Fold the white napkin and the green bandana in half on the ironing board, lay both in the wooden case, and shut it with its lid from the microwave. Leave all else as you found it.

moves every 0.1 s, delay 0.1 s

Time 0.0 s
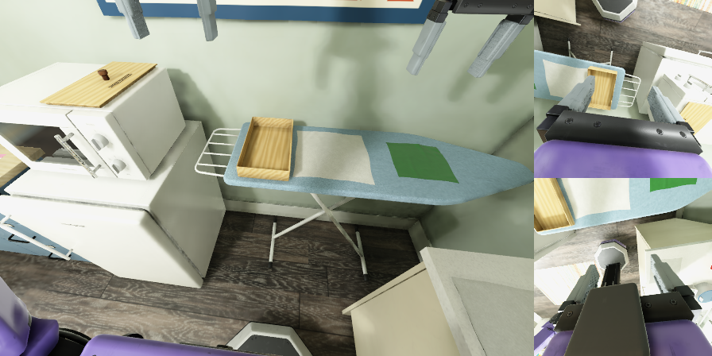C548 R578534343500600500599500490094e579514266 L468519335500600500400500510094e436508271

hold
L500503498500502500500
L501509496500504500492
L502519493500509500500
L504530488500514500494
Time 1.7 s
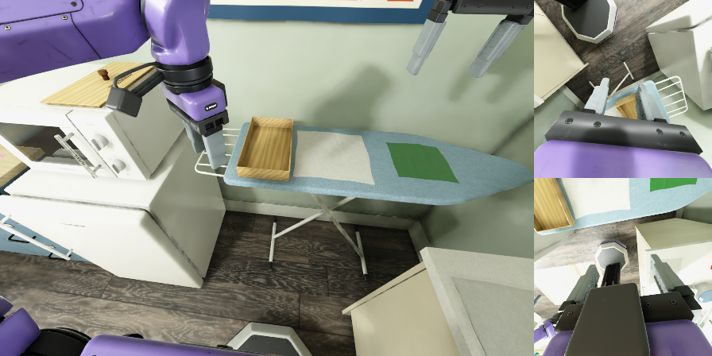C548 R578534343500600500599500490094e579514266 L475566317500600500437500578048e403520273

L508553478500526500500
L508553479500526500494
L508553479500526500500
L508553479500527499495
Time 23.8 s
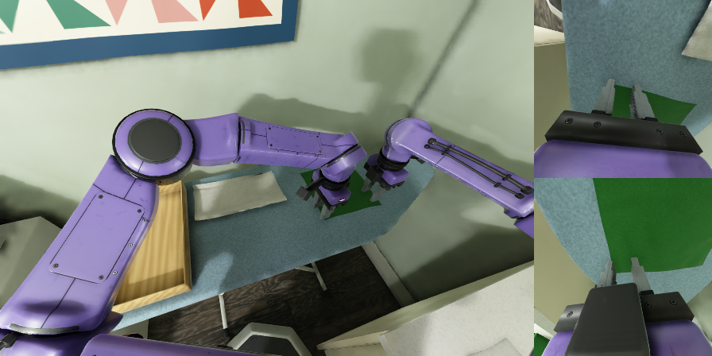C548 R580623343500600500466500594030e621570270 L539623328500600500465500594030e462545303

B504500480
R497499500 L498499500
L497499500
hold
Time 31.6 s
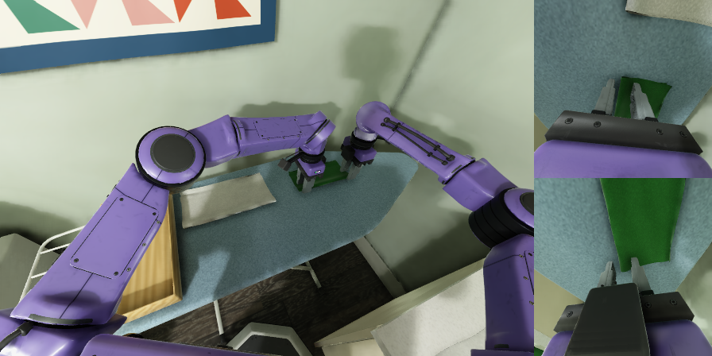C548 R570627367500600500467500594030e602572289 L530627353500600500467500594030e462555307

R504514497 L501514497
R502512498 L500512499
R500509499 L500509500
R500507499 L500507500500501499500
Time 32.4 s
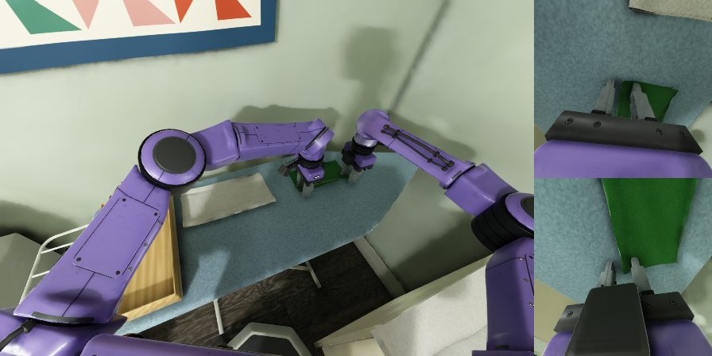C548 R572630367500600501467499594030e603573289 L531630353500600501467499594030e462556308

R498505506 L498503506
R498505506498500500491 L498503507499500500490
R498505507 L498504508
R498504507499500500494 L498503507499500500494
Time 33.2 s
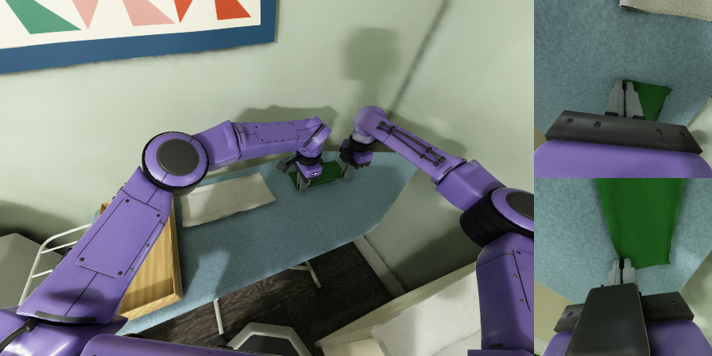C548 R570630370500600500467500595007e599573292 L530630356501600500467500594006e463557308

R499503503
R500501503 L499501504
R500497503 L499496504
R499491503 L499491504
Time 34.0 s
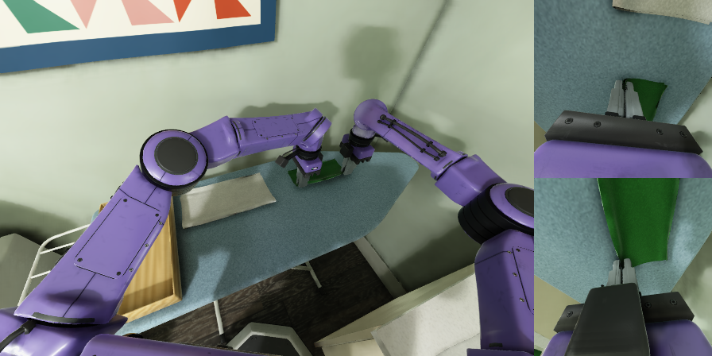C548 R570625371500600500467500594006e597570292 L529625357500600500467500594006e463555307

R499490503
hold
hold
hold
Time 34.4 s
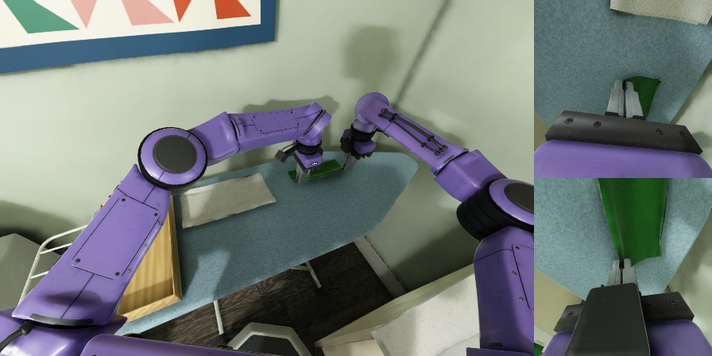C548 R570623372500600500467500594006e596569292 L529622358500600500467500594006e463555307

hold
hold
R500492499500502500500 L500492501500502500500
R500483496500505500500 L500483502500505500500
R500469490500509499500 L499469504500509500500
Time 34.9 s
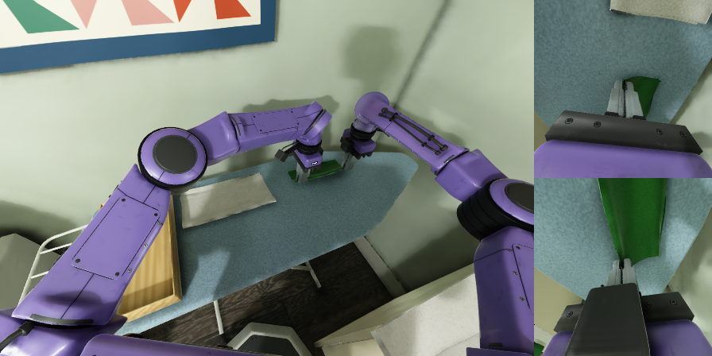C548 R570621372500600500469500595006e597568292 L529621358500600500469500595006e463554306

R499460483500514499500 L498460504500514500500
R498461474500519499490e519478485 L496461501500519500500
R497469465500523500500 L494469497500523500500
R495480457500525500500 L493480494500525500500
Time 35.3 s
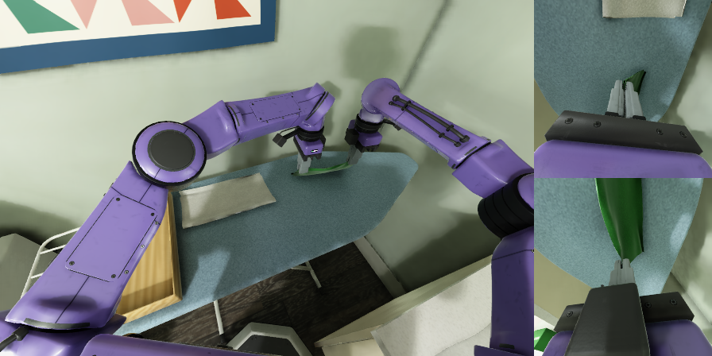C548 R569610366501600501485500599002e602562288 L528610359500600500485500599006e463550305

R493488453499526500500 L492488492500526500500
R492493451499526500500 L493492490500526500490
R490494450499527501500e526487472 L493494490500526500500
R489495450499527501500e523490474 L495495489500526500500
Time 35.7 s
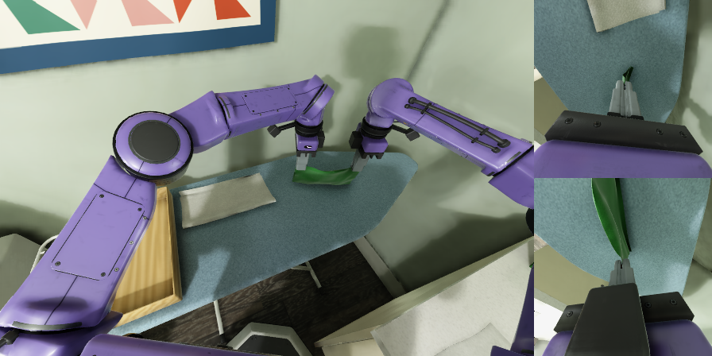C548 R567607352501600501511499599002e610557280 L526607356500600500512500599002e459546305

R488495450499527501500e520491475 L496495489500526500500
R486496451499526500500e517490476 L498495489500526500500
R485496452499526500500e514489478 L498495488500526500500
R484495453499526500500e512488479 L500495488500526500500
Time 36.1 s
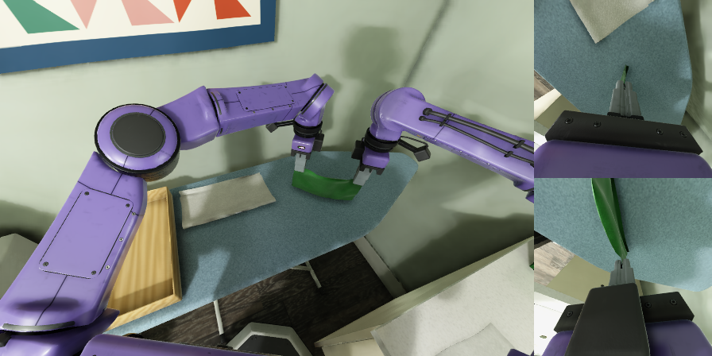C548 R563605337500600501538499593002e616554272 L525605353500600500538500592002e456544305

R483495453499527500500e510488480 L501495487500526500500
R481495454499527501500 L502495487500526500500
R480496454499527500500 L503495485500527500500
R479496455499527500500 L504495485500526500500
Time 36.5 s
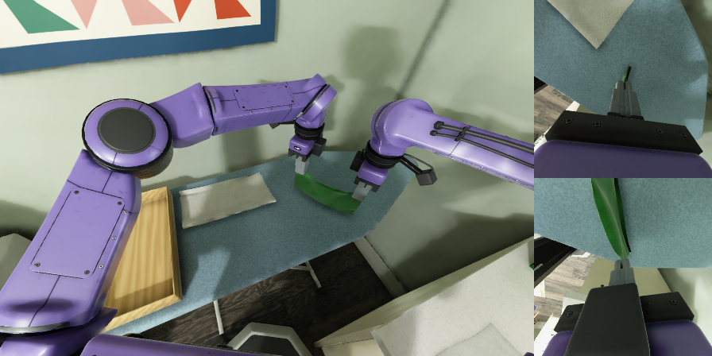C548 R558604324500600501561499579002e619550266 L525604349500600500562500579002e454542304

R479496456499527500500 L505495484500526500500
R479495458499526500500e502488488 L506495484500525500500
R480496462499524501500 L506495485500524500500
R483497469500519500500 L505496487500519500500
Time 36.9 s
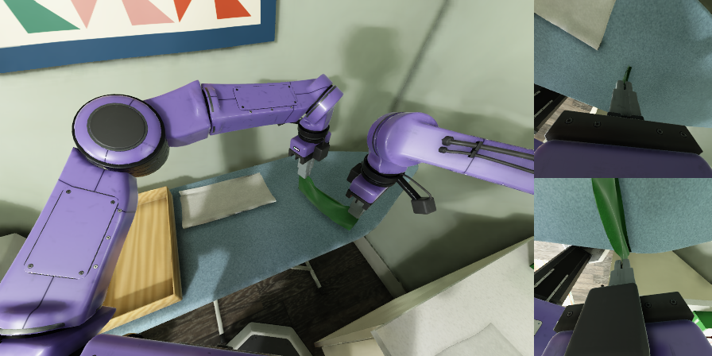C548 R552602311501600500580499560002e620546262 L527602344500600500580500560002e454540304

R487498476500515500500 L504497490500515500500
hold
R496499492
hold
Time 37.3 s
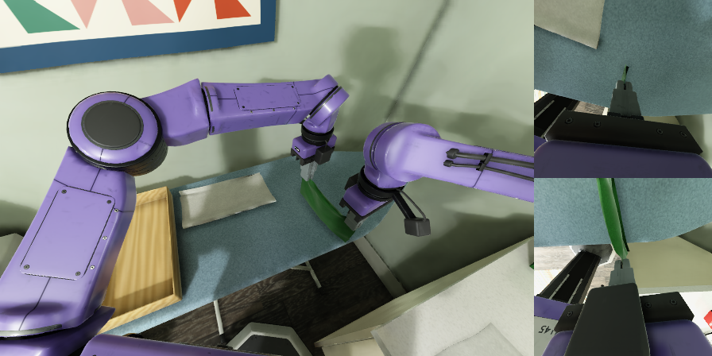C548 R549602305501600500587499549002e620544261 L528601342500600500587500549002e454540303

hold
hold
hold
hold
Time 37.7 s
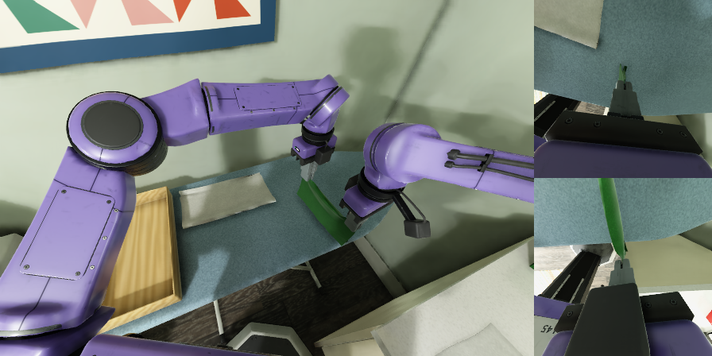C548 R549602305501600500587499549002e620544261 L528601342500600500587500549002e454540303

hold
hold
B500500503
B500500511
R499500500 B500500525
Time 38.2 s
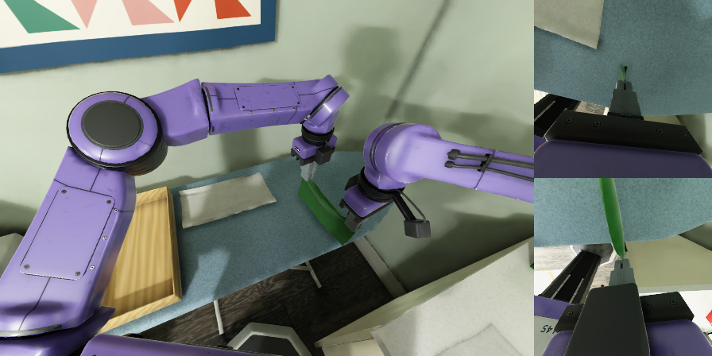C548 R548602305500600500587500549002e619544261 L528601342500600500587500549002e453540303

B500500540
R497500501 L498500501 B500500554
B500500565
L498500500 B500500573
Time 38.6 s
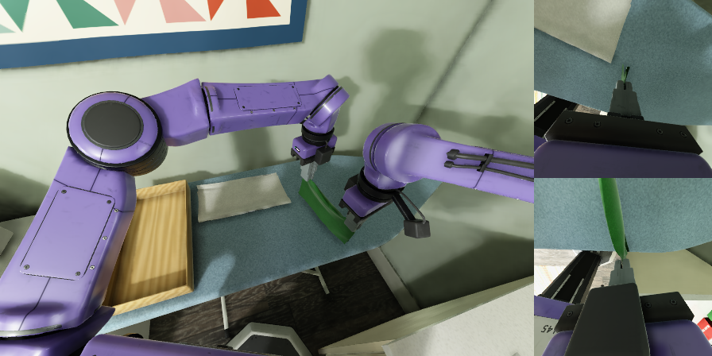C548 R548602305501600500587499549002e619543261 L528601342500600500587500549002e454540303

L498500500 B500500579
B500500582
B500500582
B500500579
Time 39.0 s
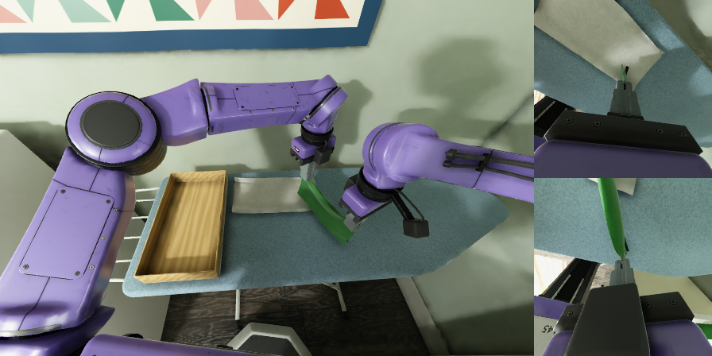C548 R548602305501600500587499549002e619543261 L527602342500600500587500549002e453540303

B500500573
B500500565
B500500554
L501500499 B500500542
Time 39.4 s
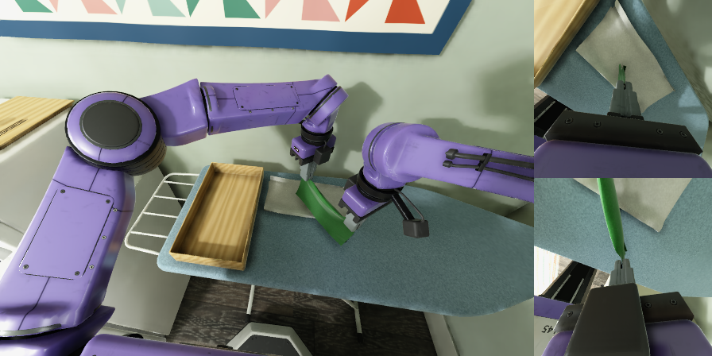C548 R548602305501600500587499549002e620543261 L527602342500600500587500549002e453540303

B500500528
L502500499 B500500513
R502500499
hold
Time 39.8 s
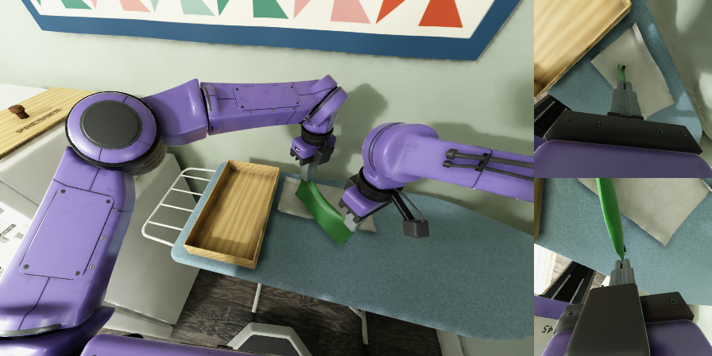C548 R548602305501600500587499549002e620543261 L528602342500600500587500549002e454540303

hold
L500500500
hold
hold
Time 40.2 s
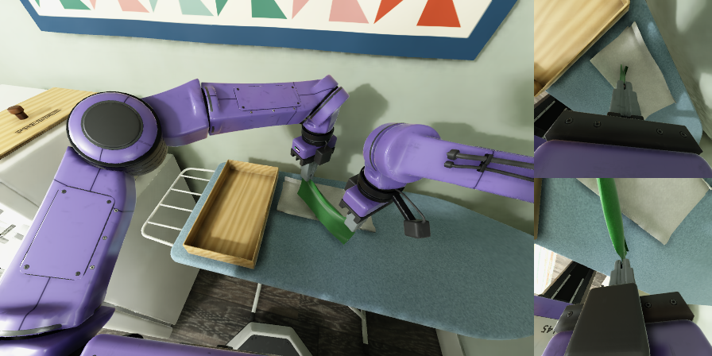C548 R549602305501600500587499549002e620544261 L528602342500600500587500549002e454540303

hold
hold
hold
hold
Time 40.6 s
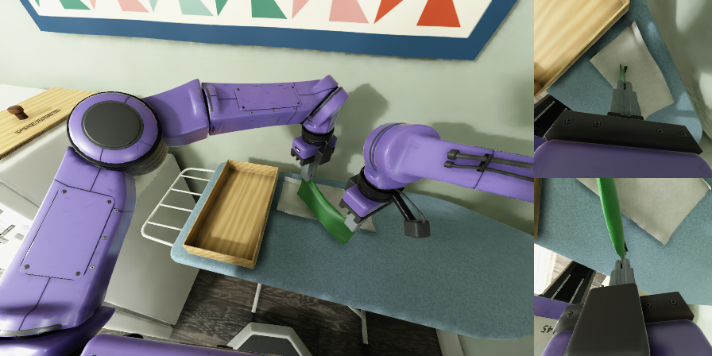C548 R548602305501600500587499549002e619544261 L528602342500600500587500549002e454540303

hold
hold
hold
hold
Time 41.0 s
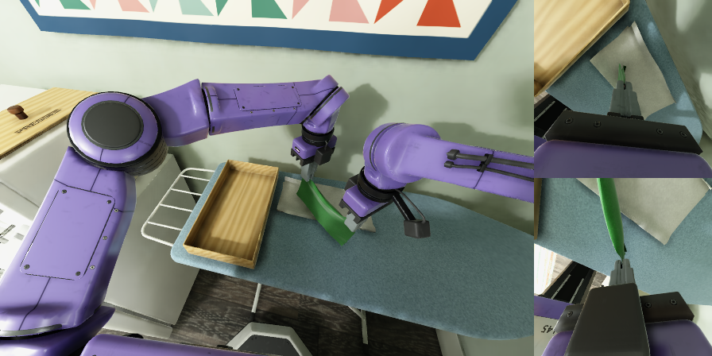C548 R548602305501600500587499549002e620544261 L528602342500600500587500549002e454540303

hold
hold
hold
hold
hold
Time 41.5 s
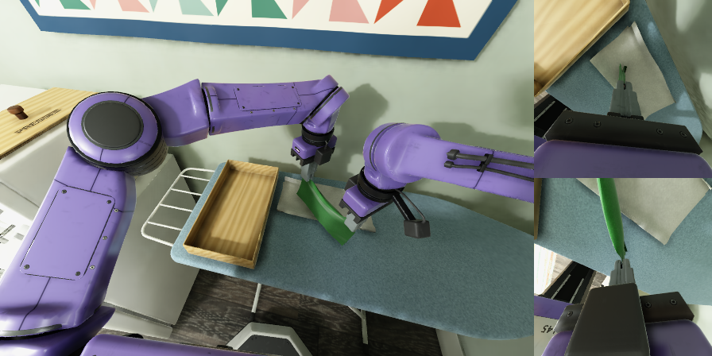C548 R548602305501600500587499549002e620544261 L528602342500600500587500549002e454540303

hold
R494500500500503501500 L497500501500502500500
R486500500500506502500 L494500502500504500500
R473500500499511503500 L488500505500508500500
R460500500499515504500 L483500507500512500500
R450499500499520505500e472482524 L478500508500515500500
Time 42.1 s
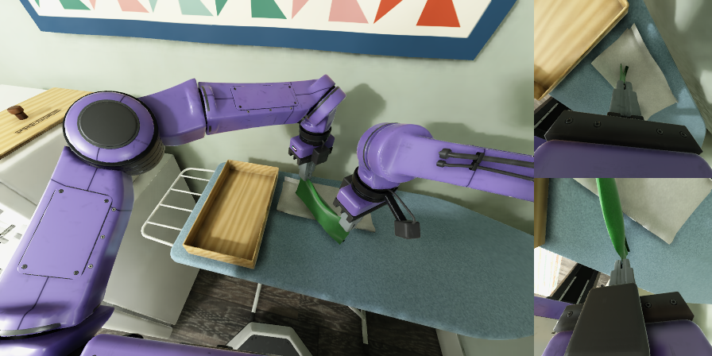C548 R542602305498600500591502541002e616541264 L525602343500600500590500543002e451539304

R443499500500523506500e467481525 L475500509500517500500
R439499500500524507500e464482525 L474499508500518500500
R438500501500525507500e460481524 L474499508500519500500
R436501503500525507500e457482523 L473501508500519500500
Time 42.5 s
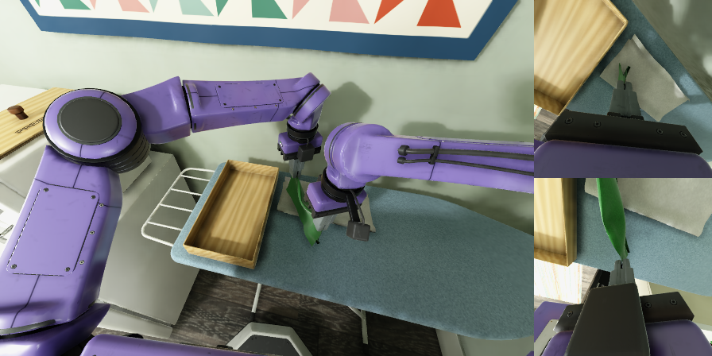C548 R526602305493600500598507518002e605535271 L518602345500600500597500526002e445539304

R435504505501525508500e455483522 L472504508500519500500
R434509507502524509500e453487522 L470509508500518500500
R433515509502523509500e452491522 L467514508500517500500
R434519511503520509500e451496523 L463519509500515500500
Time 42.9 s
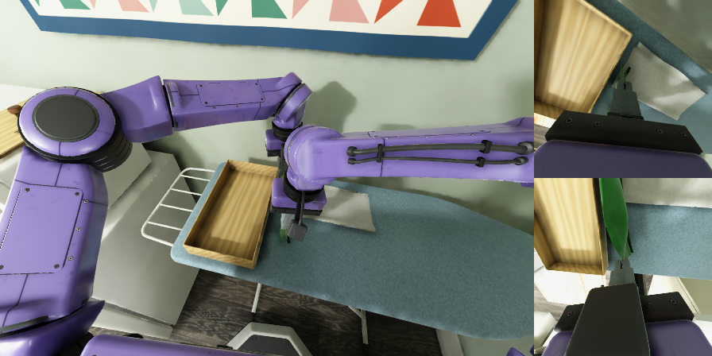C548 R506604307486599504599514493002e591530278 L509604348500600500600500507002e438539305

R436523512503516509500 L459523510500512500500
R439524513503511508500 L455524511500509500500
R443525512502507507500 L454525510500506500500
R448525512502504506500e455512518 L455525510
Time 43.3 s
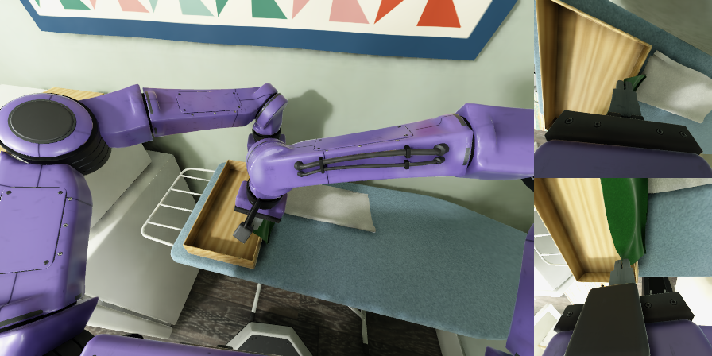C548 R488611310480598508596521480002e576530285 L497611351500600500600500496002e428542305

R452526510502503504500e457515517 L457526509500503501500
R457526510 L461527509
R462527509501502502500 L464527508
R465527508 L467527507500501500500
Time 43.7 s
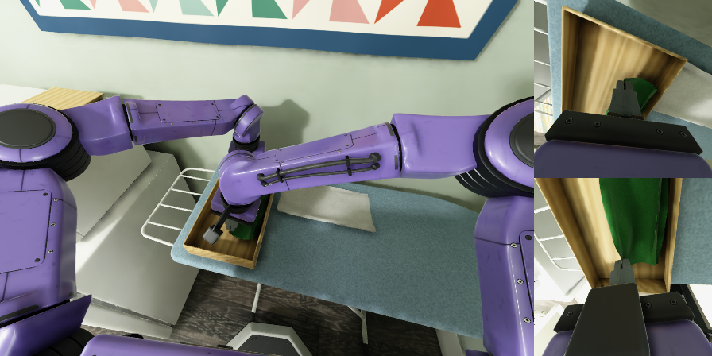C548 R474618313477597510594524477002e563535289 L484618354500600500600500494002e420545304

R469527507501501501510 L470526506500501500510
R475523506501501501509 L476522505500501500509
R481516504501501501513 L483516504500501500516
R491504503 L492504502
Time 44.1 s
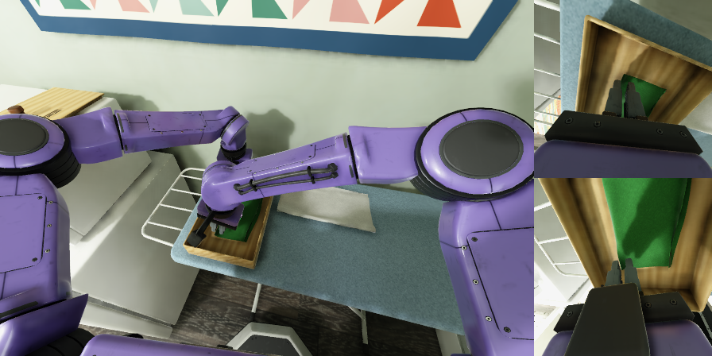C548 R466626315477597511594525476020e554539291 L477626356500600500600500493020e415548304

R498491500e502500500 L499490500
R504473500 L504473499
R506461498 L506461498
R506458499 L506458498
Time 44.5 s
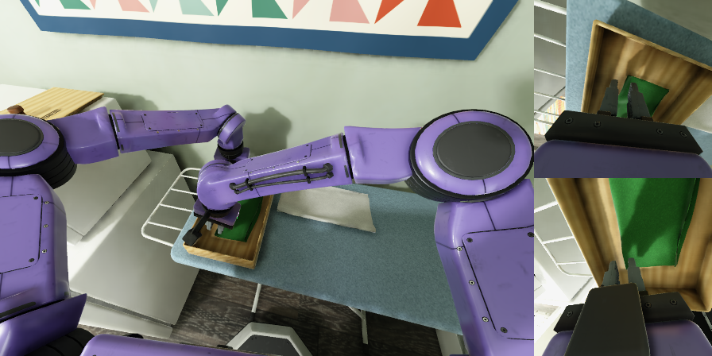C548 R466620315476596511594526476020e555537291 L476621356500600500600500492020e414546303

R505464498 L505463498
R503476499 L503476499
hold
R500495500
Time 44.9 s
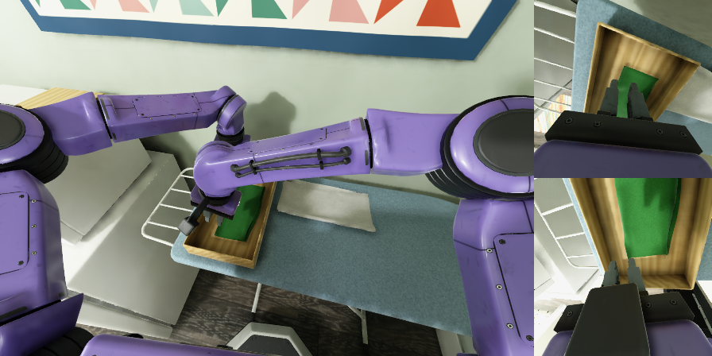C548 R467611315476596511594526476020e557533289 L477611355500600500600500492020e415542301

L500498500
L500499500
hold
R501500500500499500500
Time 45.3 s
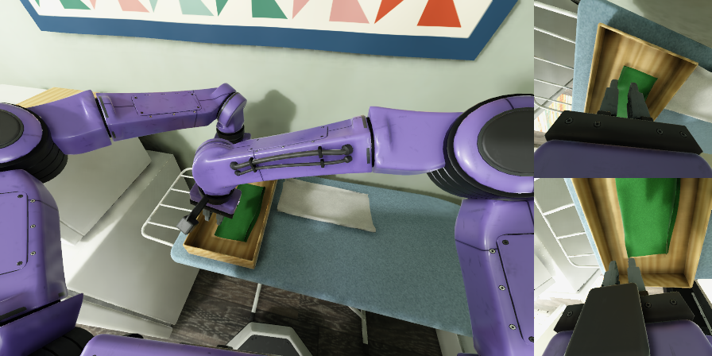C548 R467611315476597511594526476020e557533288 L478611355500600500600500492020e415542301

R507500500500497499500e508504503 L502500498500497500500
R515500500500494499500 L505501496500494500500
R528501500500489498500 L509501493500490500500
R541501500501484497503 L514501491500486500500
R551501500501480496500e548507501 L517501488500482500500
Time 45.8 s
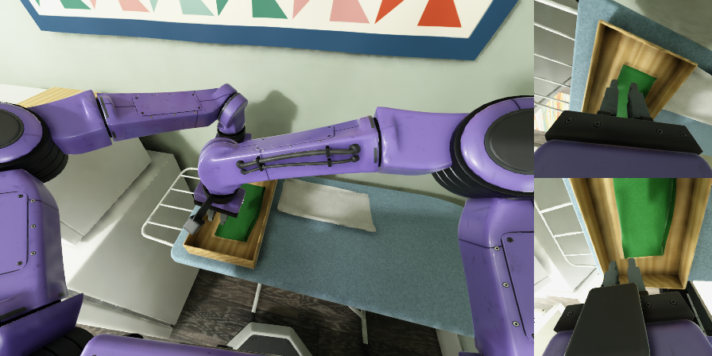C548 R472611315477597510595525482020e564534289 L479611354500600500600500498020e416542301

R557501499502477496500e553510499 L519501487500479500503
R559502499501475496500e555513497 L519501486500478500500
R560502499501474495500e554514494 L519502486500477500500
R560502500501474495500e551515492 L518502486500477500500
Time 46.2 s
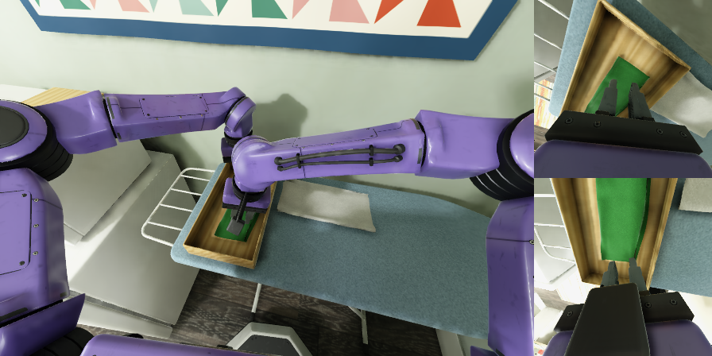C548 R488611315478597506598521506023e580537289 L484612351500600500598500519023e418541302

R559502500501474495500e549515489 L518502486500477500500
R559502500502474495500e548515486 L519501486500478500500
R558502499502474495503e545515484 L519501486500478500503
R558502499502474494500e543516482 L519501487499478500500
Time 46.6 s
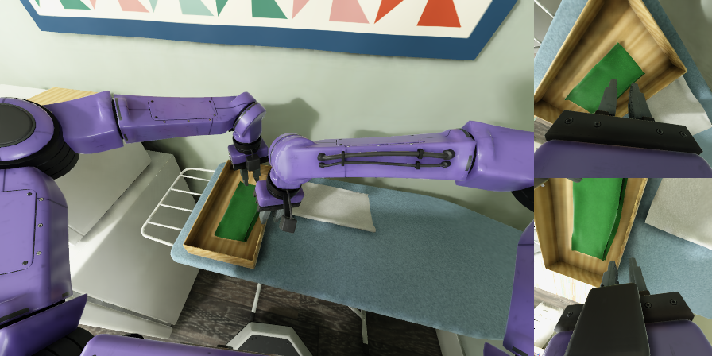C548 R506612315481598503593517532023e595542285 L490612346500600500591500542024e421541302

R558502499501474494500e540516481 L518501487499477500500
R558502500501474494500e538516479 L518502487500477500500
R558502500501475495500e537516477 L517501487500477500500
R558502500501475495500e535516475 L518501486500478500500
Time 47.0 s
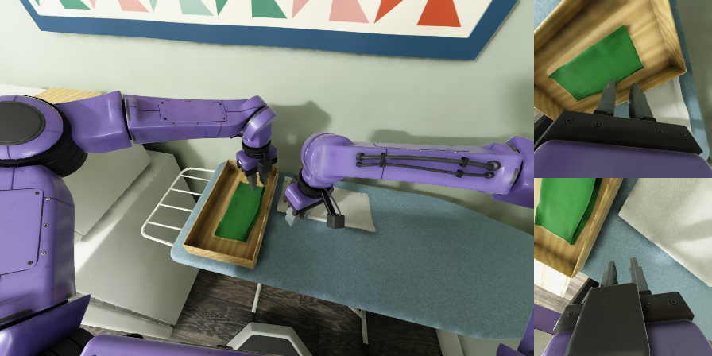C548 R523612315486599500582511556026e607547279 L495612343500600500578500562026e424540303

R558501500501475495503e534516473 L518501486500478500500
R559501500502474495500e532518472 L518501486500477500500
R559501500502474495500 L518502486500477500503
R560502501502474494500 L519502486500477500500
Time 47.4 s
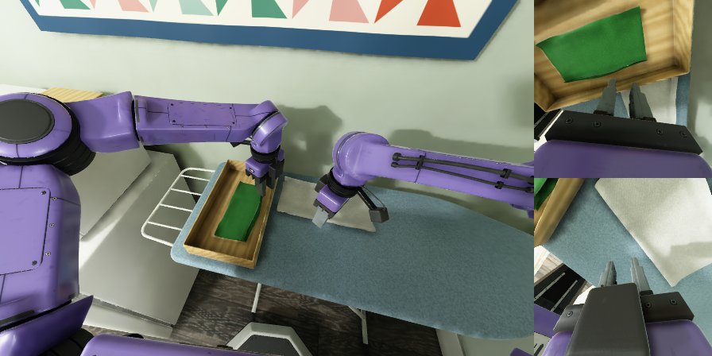C548 R540613315490600499566507575029e617552270 L501613339500600500562500579026e427540304

R561502501501474494500 L519502486500477500500
R562502501501474494500 L520502486500477500500
R562504501501475495500 L519504486500478500500
R556514500501477495500e520523470 L517514487500480500500
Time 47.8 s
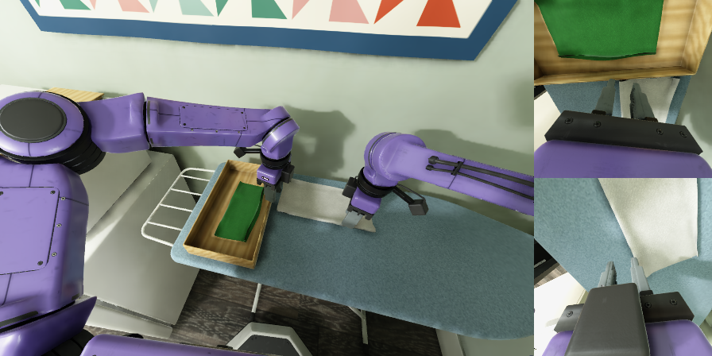C548 R558614315496600499543503590029e625557260 L506614334500600500541500591029e431540304

R547525500501481496500 L514525489500484500500
R532531500 L509531493500489500500
R517530501 L505530496
R507521501 L502521499
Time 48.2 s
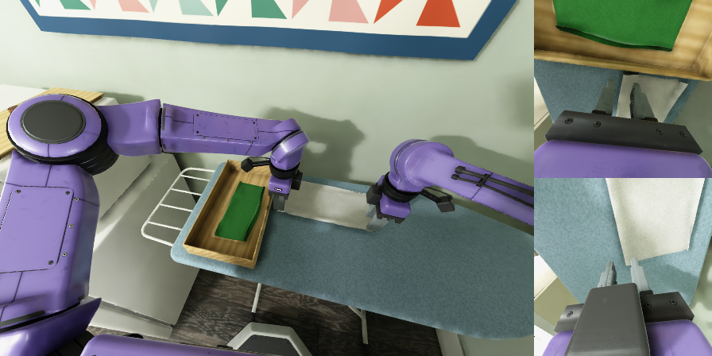C548 R571620316499600500526500597029e629564254 L510620331499600500526500597029e434543306

R502512500 L500512499
hold
hold
hold
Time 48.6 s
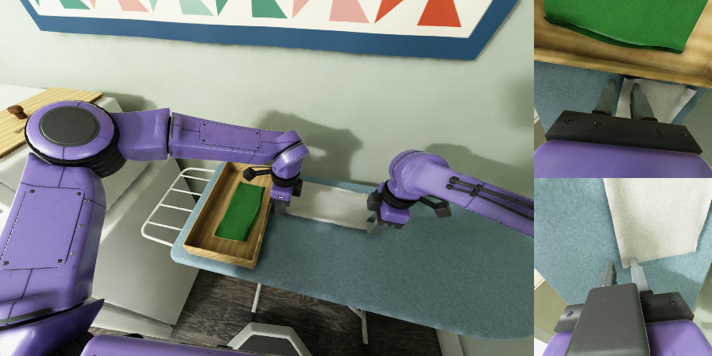C548 R573624316500600500525500597029e629565254 L511624331500600500524500597029e435544307

hold
R499501500 L500501500
R499504500 L500505501
R499509500 L500509501
R500513500 L499513502
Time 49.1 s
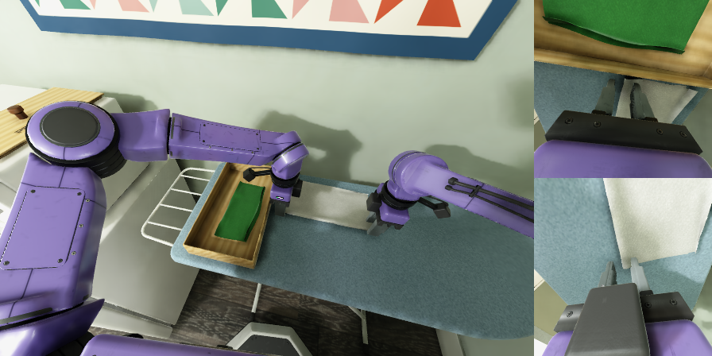C548 R572625316500600500525500597029e629565254 L511625331500600500524500597029e435545307

R500515500 L499515502500501499500
R500515500 L499514501
R500513499 L500513500
R500509499 L500510500
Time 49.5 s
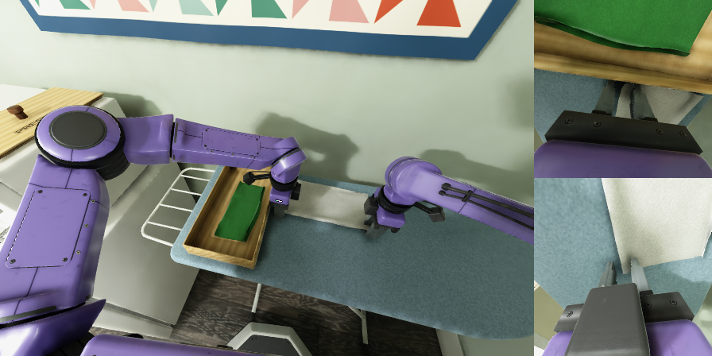C548 R573630316500600500525500597029e629566255 L511630332500600500525500597029e435547308

R500507500 L500507500
R500506500
R500505501 L500505500
R500504502 L500504502
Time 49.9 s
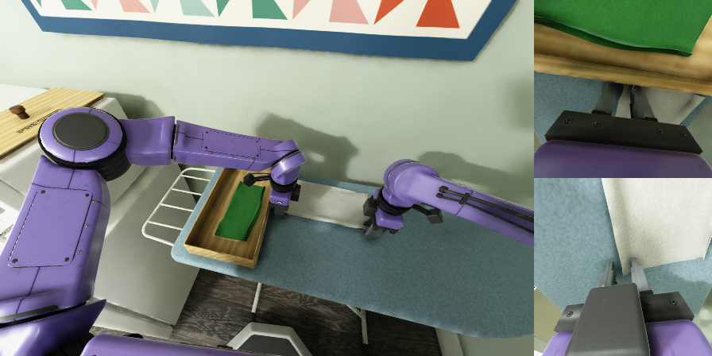C548 R573630316501600501525499597029e630566255 L511630332501600501525499597029e435547309

R501504504499500500493 L501503504498500501492
R501503505 L502503506
R502503506499500501491 L502503506498500501491
R502503507 L502503507499500500500
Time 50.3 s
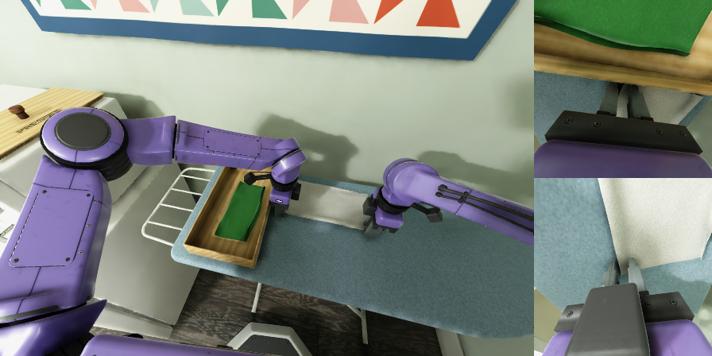C548 R573630317501600501525499597013e629566256 L511630333500600500525500597013e436548309

R502503507499500501494 L502503507499500500494
R502503508 L502503507
R502503507 L501503507
R502503506 L501504506500500500500
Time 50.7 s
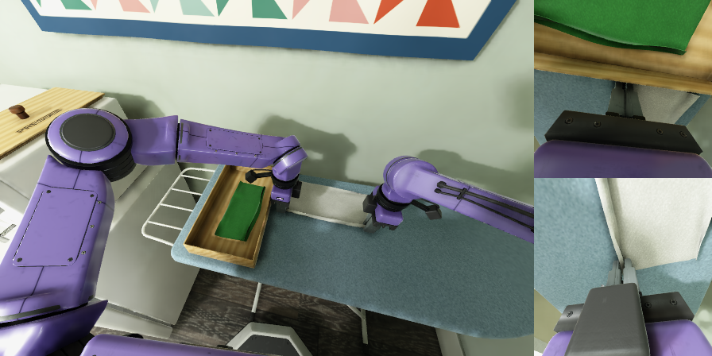C548 R573630319500600500525500597008e629566257 L512630335500600500525500597005e437548309

hold
L500503504
R501501503 L500501503
R501497503 L500497503
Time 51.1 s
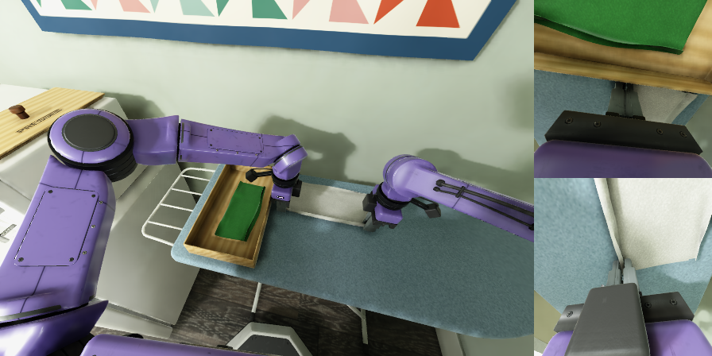C548 R573630319500600500525500597008e629566257 L512630336500600500525500597005e437548309

R502492503 L500492503
R502486504 L500486504500500500495
R501480504 L501480504
R501479504 L501479504
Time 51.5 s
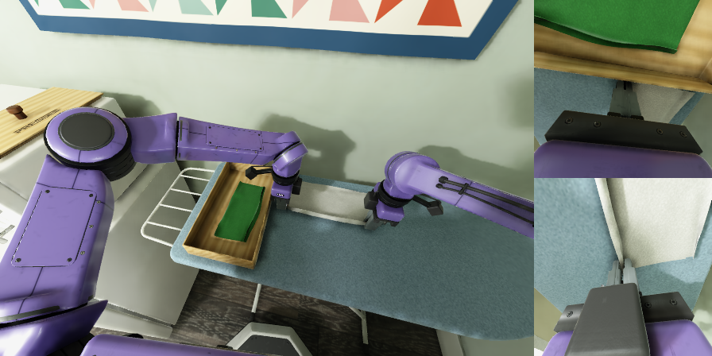C548 R574627320500600500525500597008e628564256 L512627336500600500525500597002e436547308

R501482504 L501482505
R501488504 L501488504
hold
hold
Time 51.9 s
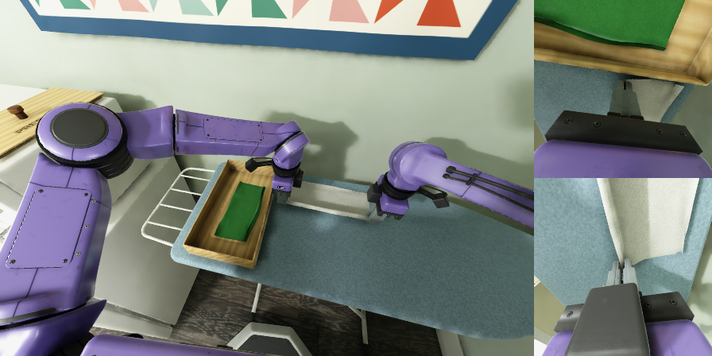C548 R574622321500600500525500597008e628563257 L512622337500600500525500597002e437545307

hold
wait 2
R499493500500502500500 L501493504500502500500
R499484499500505500500 L503484509500505500500
R497469498500510500500 L506470518500510500500
